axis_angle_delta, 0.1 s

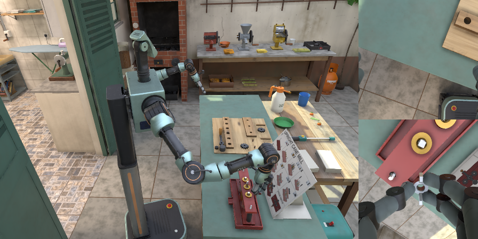R 470 -551 196, -3 5 -100, 89 46 -1, 7, tips 0 -12 145, 12 13 146, -12 10 146. L 542 484 255, 44 0 -90, 0 -100 0, 126, tips 0 75 145, 12 -74 147, -12 -74 147. Base. Camera -47 -1228 1100, 19 82 -53, 97 -25 -4

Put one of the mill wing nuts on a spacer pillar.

right position: 0.0 0.2 0.1; rotation: -0.99 -0.15 0.03 0.5; gripper: 0.0; thumb: 0.0 1.2 -0.5; index: 0.0 -1.1 -0.4; middle: 0.0 -0.9 -0.3
left position: 0.0 0.2 -0.1; rotation: -0.96 -0.27 -0.03 0.3
base: 0.0 -1.9 -2.5
